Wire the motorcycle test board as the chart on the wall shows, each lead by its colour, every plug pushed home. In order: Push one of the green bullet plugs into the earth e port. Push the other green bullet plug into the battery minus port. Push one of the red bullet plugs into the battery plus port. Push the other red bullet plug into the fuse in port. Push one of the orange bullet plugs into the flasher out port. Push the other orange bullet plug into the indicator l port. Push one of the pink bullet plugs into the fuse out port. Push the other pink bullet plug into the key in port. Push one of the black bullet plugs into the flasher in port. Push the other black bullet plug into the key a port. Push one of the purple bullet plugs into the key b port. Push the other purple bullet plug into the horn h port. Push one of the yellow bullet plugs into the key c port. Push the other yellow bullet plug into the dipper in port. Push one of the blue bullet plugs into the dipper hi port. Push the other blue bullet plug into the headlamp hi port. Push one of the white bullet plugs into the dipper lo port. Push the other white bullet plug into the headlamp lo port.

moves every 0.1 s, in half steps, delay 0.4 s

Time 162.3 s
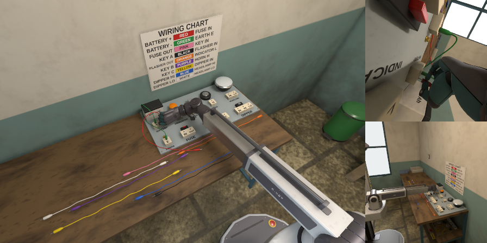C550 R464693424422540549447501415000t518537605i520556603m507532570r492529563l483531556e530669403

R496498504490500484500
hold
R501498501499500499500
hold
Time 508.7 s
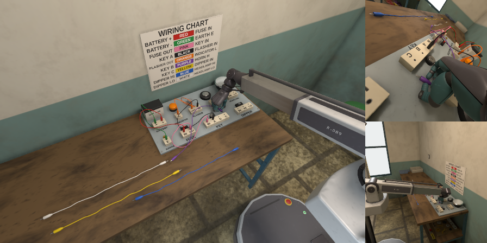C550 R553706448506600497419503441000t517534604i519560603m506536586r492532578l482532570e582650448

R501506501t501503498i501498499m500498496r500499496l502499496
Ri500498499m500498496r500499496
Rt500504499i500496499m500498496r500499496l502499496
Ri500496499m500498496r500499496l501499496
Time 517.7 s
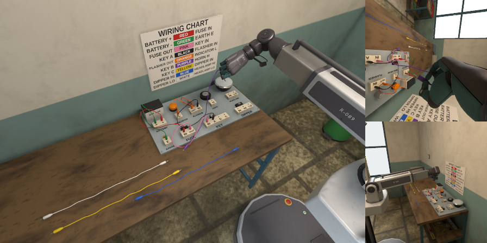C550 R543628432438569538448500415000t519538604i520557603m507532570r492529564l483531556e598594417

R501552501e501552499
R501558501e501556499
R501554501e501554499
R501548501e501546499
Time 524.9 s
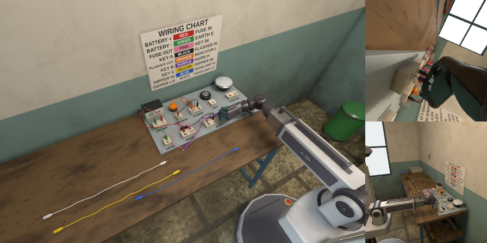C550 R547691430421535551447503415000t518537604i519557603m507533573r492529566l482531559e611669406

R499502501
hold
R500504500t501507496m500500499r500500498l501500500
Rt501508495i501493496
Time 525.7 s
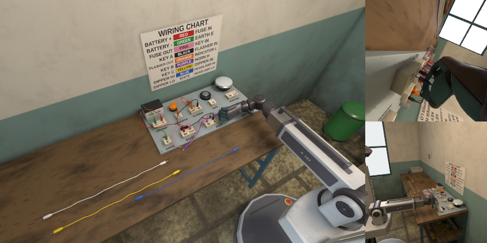C550 R547691430421535551447503415000t517538604i519557603m507533570r492529564l483531557e610670406

R500504503t503513492
hold
hold
R500504500
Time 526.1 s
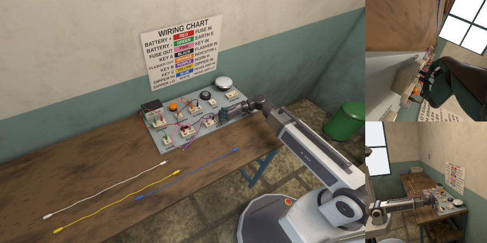C550 R547692430421535550447503415000t516538604i522557604m507533570r492529564l483531557e611670406

hold
hold
R500502503
hold
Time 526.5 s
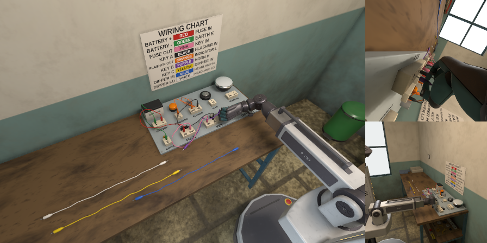C550 R547692430421535551447503415000t516538604i519557603m507533570r492529564l483531557e611670406

R500502500
R500502500503500500500
R501502499
hold
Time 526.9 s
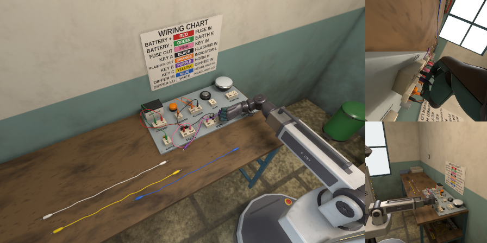C550 R547692430421535551447503415000t516538604i519557603m507533570r492529564l483531557e611670406

R501502501
R499502504
hold
R499504501
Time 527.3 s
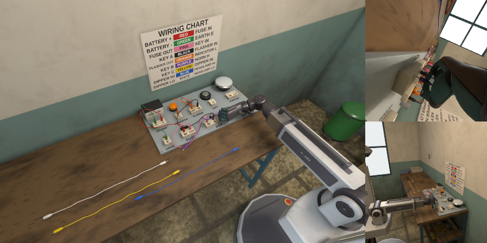C550 R547692430421534551447504415000t516538605i519557603m507533570r492529564l483531557e611670406

R499504499
hold
R501504499
R503506500
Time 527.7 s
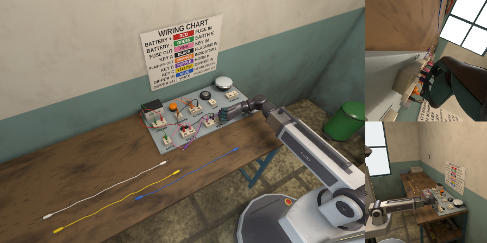C550 R547692430421534551447504415000t516538604i519557603m507533570r492529564l483531557e611670406

R500506503
R499504504
hold
R500502500
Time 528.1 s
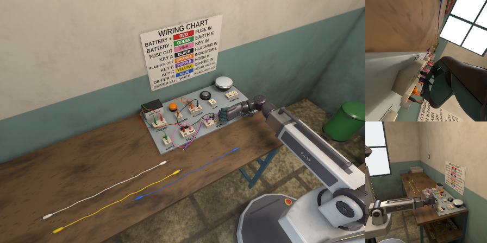C550 R547692430421534551447504415000t516538604i519557603m507533570r492529564l483531557e611670406

hold
hold
hold
hold
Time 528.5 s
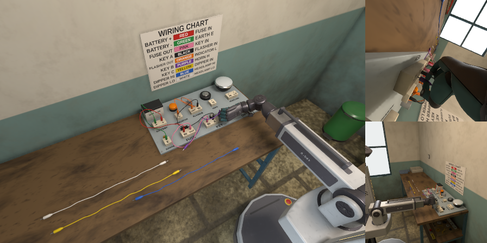C550 R547693430421534551447504415000t516538605i519556603m507533570r492529564l483531557e611671406

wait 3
Rt504520486i504483487m500500501r499501500l501500501
Rt505526479i505478481
Rt506526478i506478480r500500499
hold
R499506501i506478479m500500499l501500500
R499510501
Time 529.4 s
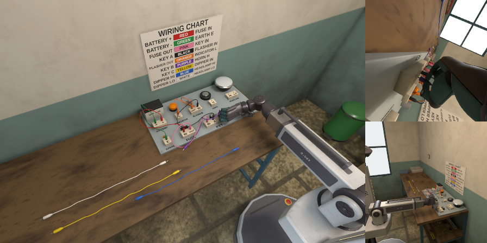C550 R547693430421534551447505415000t516538605i519556603m507533570r492529564l483531557e611671406

R499512501
R499516501
R497518503
R496520501
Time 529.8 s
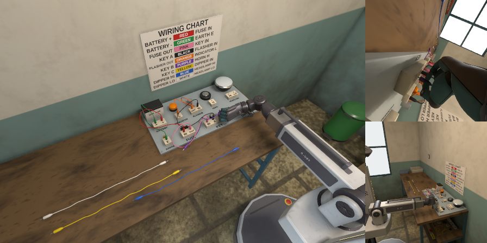C550 R547693430421534551447505415000t516538605i519556603m507533570r492529564l483531557e611671406

R494518503
R494518503
R494520503
hold
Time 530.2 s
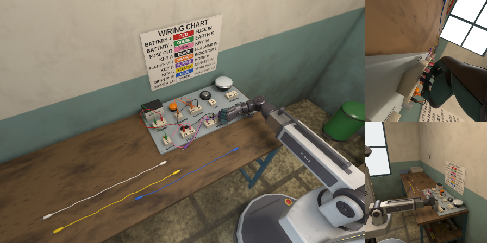C550 R547694430421534551447504415000t516539604i519556603m507533570r493529564l483530557e610672406

hold
hold
R497510503t507523483i505480484
R499502501499498499500t506519487i504484488m500499499r499500498l500501499
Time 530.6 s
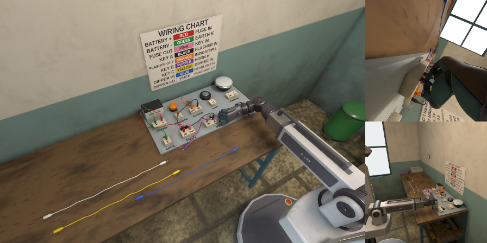C550 R547695430421534551447504415000t514539604i519556603m507533570r493529564l483530557e610673406

R499500501493500490500t505515491i503487491
R499498501489502480500t505510494i502491494
R499496501486500475500t504508495i501493495
R499492501484500473500t503507496i501494496m500501500l501500501
R499494501489502483500t503507496i501495497
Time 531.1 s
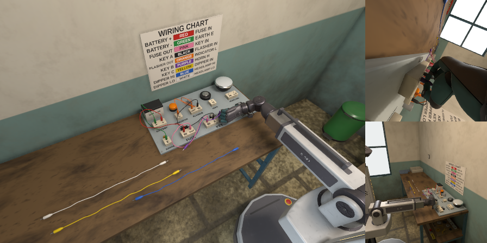C550 R547695430421536550448504415000t514538604i519556603m507532569r492529563l483531556e610673407

Rt502506497i501496498m500501501
R500498503499500499500m500500502r500501501l501500502
Rt501505497i501497498m500500503l501500503
Rm500500504r500501502l501500504
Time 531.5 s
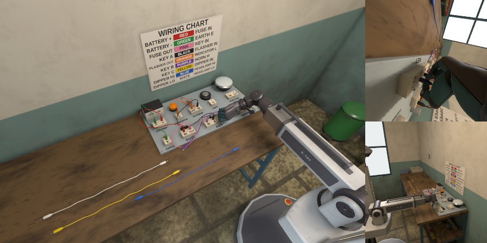C550 R548695430430554546448505415000t517537605i519556603m507532569r492529563l482531556e607665409

Rr500500502l500500502
Rt500502498i500499499m499501505r499500503l500500502
Rt500497499i499504501m499502509r499500506l501500506
Rt500494500i499507502m499503509r500500508l500501510
Rt500494502i499507502l500501506
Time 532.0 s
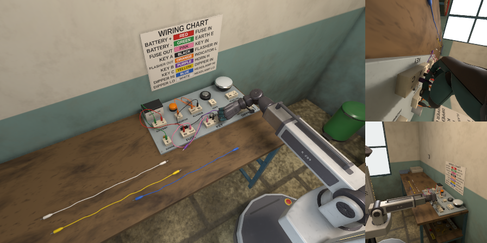C550 R548695430430555546447504415000t518537605i520557603m507532573r492530565l483531558e606664409

Rt500496500i499505501m500501503r500501505
Ri499502500m500501503r499501504l500501502
Rr499502505l500501504
R503500500m500501503r499502504
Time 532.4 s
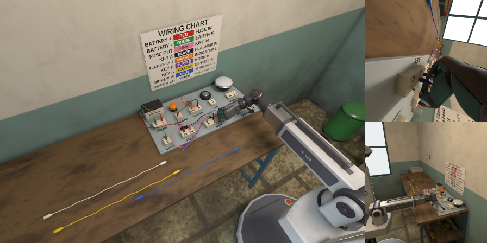C550 R547695430430555546447504415000t518533604i519562605m506535582r492529573l482531565e606664409

R511494494499500499500
R523484486497500497500r500501501l500500501
R531460480496500493500r500500499
R534436480496500490500r501499498
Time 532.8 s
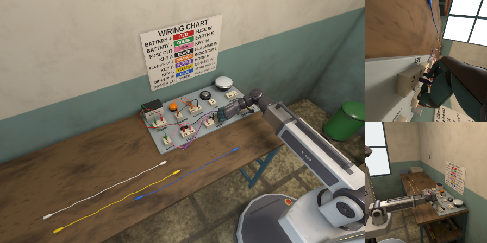C550 R547695430431556546447504415004t518531604i518565605m506536585r491531578l482532569e606664409

R525426486493500490500
R516432493494500492500
R506460500497500494500r500500499
R501486501
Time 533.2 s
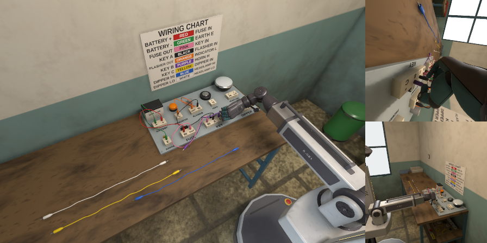C550 R553689426433559545448504415005t518531604i518565605m506536587r491532580l482532570e609660407

hold
hold
hold
R508494477494512494500
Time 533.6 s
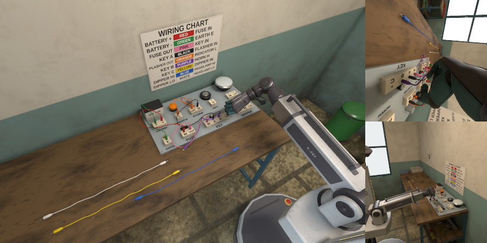C550 R556678424436564543448505415005t518531604i518565605m506536587r492531578l482532570e610647406

R515488450487526487500
R510484439483536483500
R498486442480544480500
R480490446476546479500
R466496446473546482500
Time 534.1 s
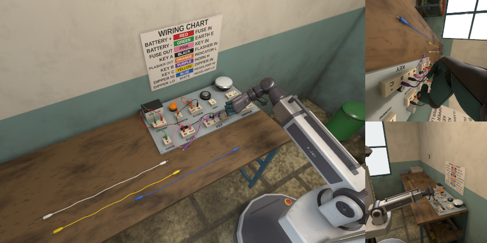C550 R557677421441567545443504418005t518531604i518565605m506536587r492531578l482532570e611646403

R456500448472548486500
R450502448470548487500
R450502448469546489500
R453504448469546492500
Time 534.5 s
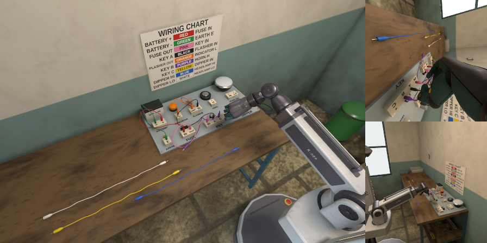C550 R557675410463579548423503437005t518531604i518565605m506536587r492531578l482532570e607640386

R457508452467546496500
R459510459467546499500
R453514470467546501500
R446518480467546504500
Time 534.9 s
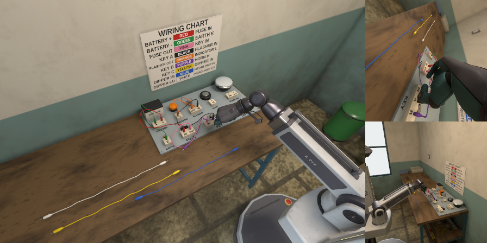C550 R546676397490593536404501471005t518531604i518565605m506536587r492531578l482532570e594636374

R442520487467546507500
R439520487469546509500
R439522490469546511500
R438528492470546516500
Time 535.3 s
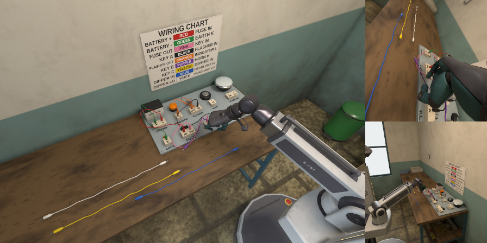C550 R536679388500599515400500505005t518531604i518565605m506536587r492531578l482532570e584636368

R435538500473544516500
R432548506476542516500
R441550511482532516500
R456544513489522511500
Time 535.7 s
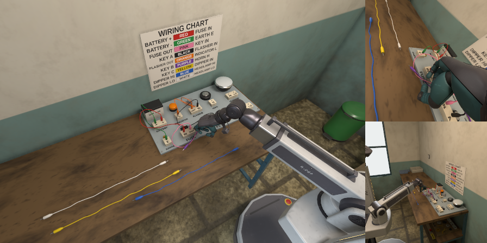C550 R524683384496600494406498535005t518531604i518565605m506536587r492531578l482532570e573640367

R476528510494514508500
R489512506
hold
hold
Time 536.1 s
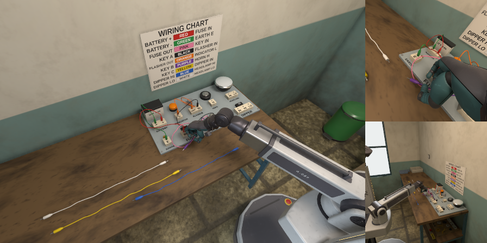C550 R509693385481596480422497562005t518531604i518565605m506536587r492531578l482532570e564650367

hold
R486518492
R472534480501500501500
R477538483
R491534492501500501500
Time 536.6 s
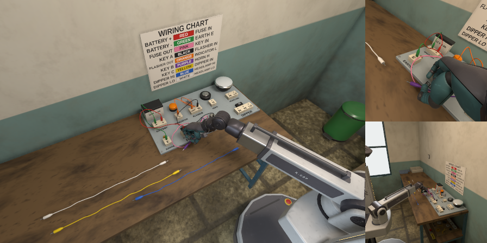C550 R506696385477595479425496566005t518531604i518565605m506536587r492531578l482532570e561654367

R503528494
R510522493
R514518491499500499500
R514514491497500497500
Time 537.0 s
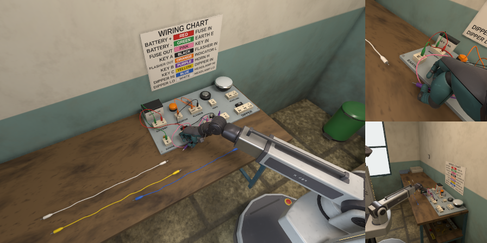C550 R502702382477595480425495565005t518531604i518565605m506536587r492531578l482532570e558659365

R516510490496500496500
R518506487496500496500
R517502489496500496500i500499500
R514502491
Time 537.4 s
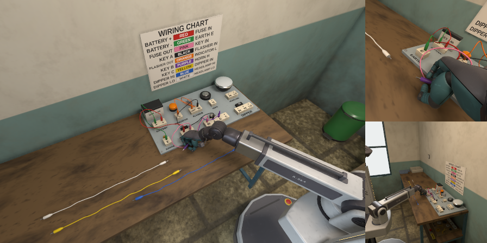C550 R503707381477595480425495565005t518531604i518565605m506536587r492531578l482532570e560663363

R510502493497500497500
R507502496497500497500
R504502499
hold
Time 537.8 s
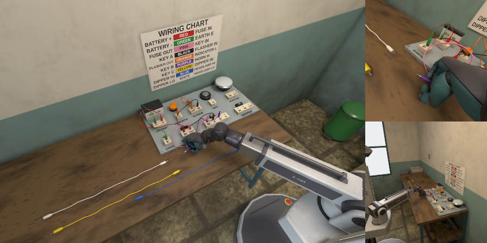C550 R506708378479595478425499566005t518531604i518565605m506536587r492531578l482532570e562664361

hold
R499508507496498496500
R496512510494498494500
R497516508496498496500i500500501
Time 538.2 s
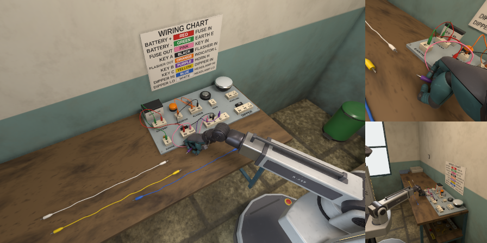C550 R508709376481595476425501566004t518531604i518564605m506536587r492531578l482532570e563663361

R499514504
Rt500502501i500500502
Rt500505500i500497501
hold
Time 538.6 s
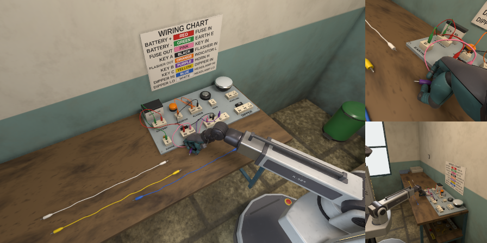C550 R508710377483595474424504565003t518531604i518563603m506536587r492531578l482532570e561664362

Rt499505501i500497501
R501510501t499502501i499501502
Rt499502500i500499501m500500499r500500499l501500500
Rt500504499i501496499m500498496r500499496l501499496
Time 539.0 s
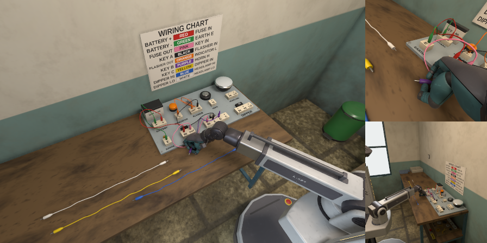C550 R508710377484595473424505564000t518533603i519560603m506536587r492531578l482532570e560664363

Rl502499496
Rt499504499m500498496r500499496l502499496
Rt499504499i500496499m500498496r500499496l502500496
Rm500498496r500499496l501499496
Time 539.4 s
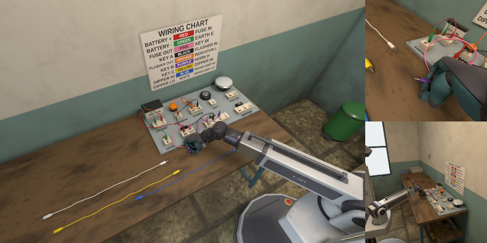C550 R508710377484595473424505564000t519535603i519559603m506536586r492531578l482532570e560664363

Rm500499496r500499496l501499496
Rm500499496r500499496l500499496
Rt499504499m500499496r500499496
Rm500499496r500499496l500500498
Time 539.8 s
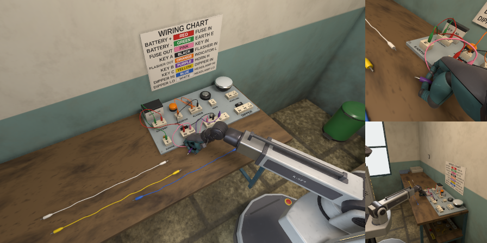C550 R508710377484595473424505564000t519536603i519558602m506534581r492530573l484531564e561664363

Rm500499496r500499496l500501498
Rt499505498i501494498m500500497r500500496
R499508501t500508496i502491496m500500497
R499506501t500509495i502490495
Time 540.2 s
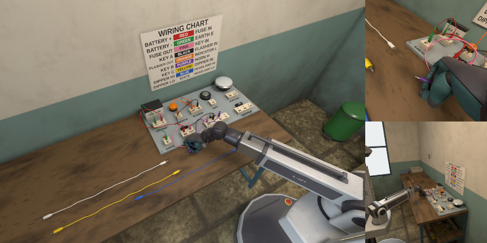C550 R508710377484595473424505564000t519537603i519558602m507532576r492529569l483530559e561664363

Rt500510495m500501498r500500497
R499504501
Rm500500499l501500500
R500502503
R500498503
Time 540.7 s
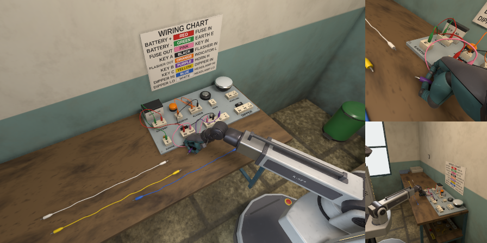C550 R508710377484595473424505564000t519537603i520557603m507532572r492528566l483531557e560664363

R500490503
R503478503501498499500
R507464504503494497500t500509494i501493496m500500499
R517442511508482494500t499506496i500496498
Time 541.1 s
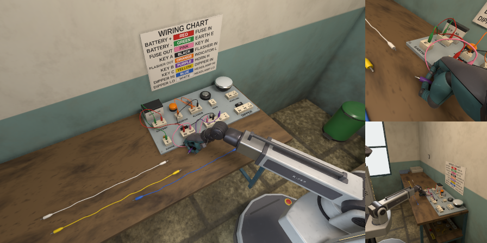C550 R508710377484595473424505564000t519537604i520557603m507532570r492528564l483531557e561664363

R528422520516470490500t499504497i500497499
R540410525523460489500t500505497i501496499
R548406528525454489500t500506496i501494497
R557410531527452490500t500507495i501493496l500500501
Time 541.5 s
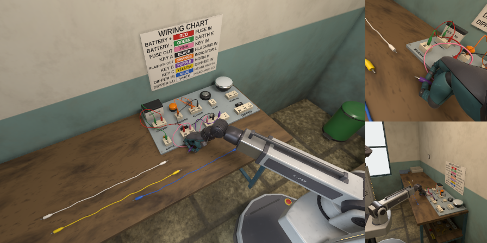C550 R508706378486595474423505563000t518537604i520556602m507532570r492528564l483531556e561660363

R559418534528452491500t501508495i501492495
R567428538528452494500t501509494i502492495
R572438544530452496500t501510493i502491494
R578456552530452499500
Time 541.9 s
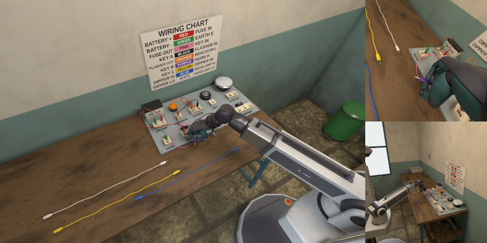C550 R517687382498599487409504540000t518537604i520557603m507532569r492528564l483531556e564643368

R578470566530452501500t501511493i501490494
R562486588530452504500
R540496605528452506500
R516500617525454508500
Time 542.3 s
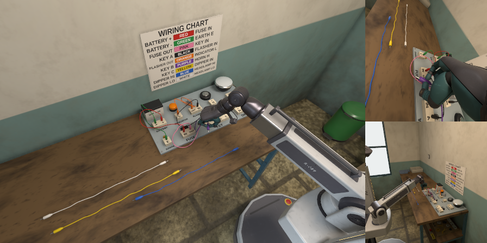C550 R531671391503599510400503507000t518537604i521556603m507532569r492528564l483531557e575629373

R497500622525458511500
R489500624524460513500
R488502623523460514500
R489500622521460516500
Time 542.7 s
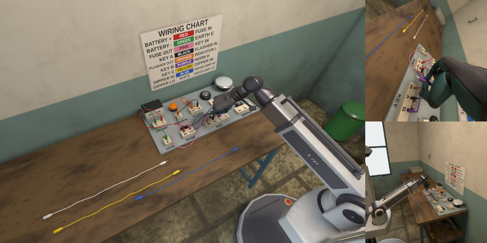C550 R543667408493595531404502471000t518537604i519556603m507532569r492528564l483531557e587627387

R489502619521458518500
R489514616518458521500t501510494i502491494
R490528609518458524500t501511494i502490494
R495554582516460521500t501509495i502492495l501500500
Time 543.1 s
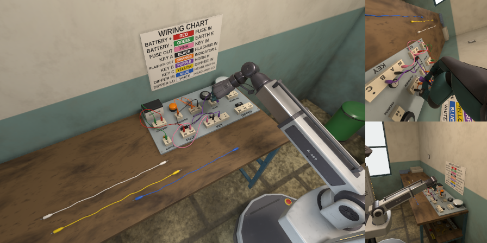C550 R542667432476588541415501447000t518537604i519556603m507532569r492528564l483531557e588629413

R496578552513466518500t501511494i502491494
R497582525509478514500t500510494i500492495
R500572506504488507500t500506496i499495497
R503550500t500505497
